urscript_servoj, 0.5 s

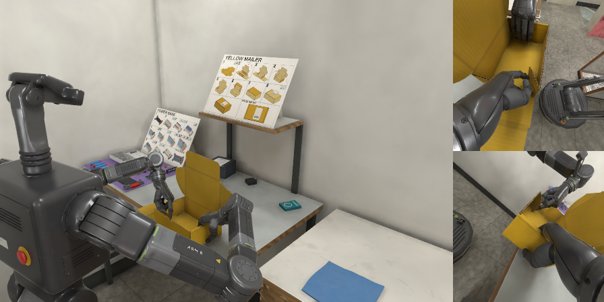R joints 41 49 -41 97 96 -69 -55, 440 -184 15, 3 15 -99, 12 98 15, 2, tips 18 44 121, 23 61 125, 4 60 124, -12 60 120, -28 59 109. L joints 62 19 -53 67 90 -98 -19, 446 71 36, -60 9 -79, -24 93 29, 0, tips 33 -78 94, 29 -111 121, 5 -40 64, -10 -37 59, -22 -38 54. Torso joints 295. Base. Camera -376 -771 720, 80 50 -34, 53 -85 0
servoj([0.7137, 0.8573, -0.7218, 1.7001, 1.6696, -1.2081, -0.9602]) # right
rq_move(249) # right
set_thumb([0.018, 0.044, 0.121]) # right
set_index([0.023, 0.061, 0.125]) # right
set_middle([0.004, 0.060, 0.124]) # right
set_ring([-0.012, 0.060, 0.120]) # right
set_little([-0.028, 0.059, 0.109]) # right
servoj([1.0748, 0.3358, -0.9291, 1.1747, 1.5683, -1.7043, -0.3239]) # left
rq_move(255) # left
set_thumb([0.033, -0.078, 0.094]) # left
set_index([0.029, -0.111, 0.121]) # left
set_middle([0.005, -0.040, 0.064]) # left
set_ring([-0.010, -0.037, 0.059]) # left
set_little([-0.022, -0.038, 0.054]) # left
set_torso([0.295])
set_base([0.000, 0.000, 0.0000])

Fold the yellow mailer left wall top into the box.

servoj([0.6956, 0.8491, -0.7437, 1.6846, 1.6400, -1.1994, -0.9705]) # right
rq_move(255) # right
set_thumb([0.020, 0.067, 0.109]) # right
set_index([0.020, 0.042, 0.117]) # right
set_middle([0.004, 0.053, 0.121]) # right
set_ring([-0.012, 0.058, 0.120]) # right
set_little([-0.028, 0.058, 0.109]) # right
servoj([0.9834, 0.4895, -0.8407, 1.3009, 1.5666, -1.4744, -0.6357]) # left
set_index([0.029, -0.110, 0.121]) # left
set_ring([-0.010, -0.038, 0.059]) # left
set_little([-0.022, -0.037, 0.055]) # left
set_torso([0.293])
set_base([0.000, 0.000, 0.0003])
